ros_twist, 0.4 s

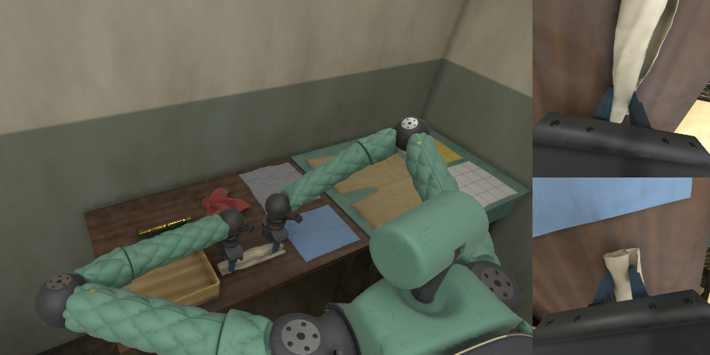R 614 65 16, 0 0 -100, -99 -15 0, 25. L 583 241 16, 0 1 -100, -99 -14 0, 26. Camera -224 486 1073, 72 -32 -62, -35 -93 7

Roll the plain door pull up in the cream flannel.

right_twist: {linear: {x: 0.000, y: 0.000, z: 0.002}, angular: {x: 0.00, y: -0.01, z: -0.02}}
right_gripper: {position: 0.015}
left_twist: {linear: {x: 0.001, y: 0.001, z: 0.000}, angular: {x: 0.00, y: 0.01, z: 0.01}}
left_gripper: {position: 0.016}
